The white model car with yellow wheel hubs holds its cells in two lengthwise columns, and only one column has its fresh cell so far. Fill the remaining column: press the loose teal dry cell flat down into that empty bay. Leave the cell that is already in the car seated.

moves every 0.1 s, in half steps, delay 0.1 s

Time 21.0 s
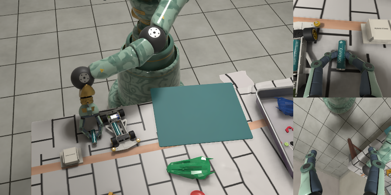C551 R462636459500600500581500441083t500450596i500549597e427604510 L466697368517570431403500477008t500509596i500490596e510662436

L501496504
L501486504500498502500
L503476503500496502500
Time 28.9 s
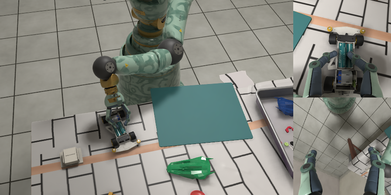C551 R462636459500600500581500441083t500450596i500549597e427604510 L486691374526577441408500460018t500515596i500486597e525674436

L500498502
hold
Lt500495500i500505500
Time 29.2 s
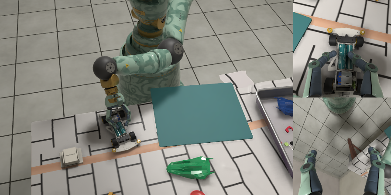C551 R462636459500600500581500441083t500450596i500549597e427604510 L486691374526576441408500460018t500515596i500486597e525674436

hold
Lt500495500i500506500
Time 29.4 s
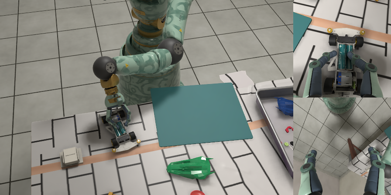C551 R462636459500600500581500441083t500450596i500549597e427604510 L486691374526576441408500460010t500511596i500489597e525674436

Lt500495500i500506500
Lt500495500i500506500
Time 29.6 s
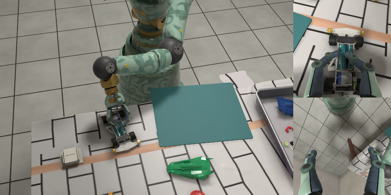C551 R462636459500600500581500441083t500450596i500549597e427604510 L486691374526576441408500460006t500509596i500492597e525674436

Lt500495500i500506500
Lt500495500i500505499
